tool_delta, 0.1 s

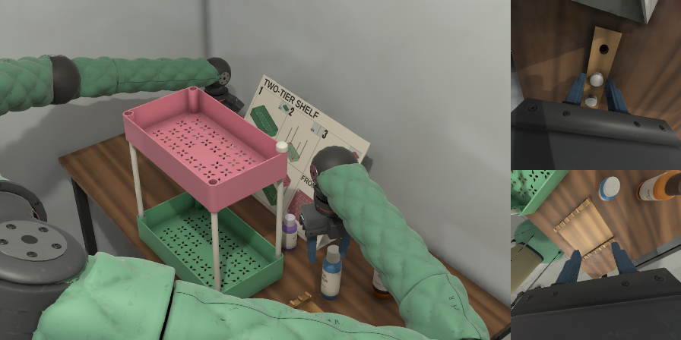R 147 932 970, 0 100 0, 97 0 25, 55. L -108 1111 1664, 1 100 0, -80 0 -60, 36. Base. Camera 1879, 0 60 80, 100 0 0

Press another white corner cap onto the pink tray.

R500500500 L500501510500500500500 B500500500
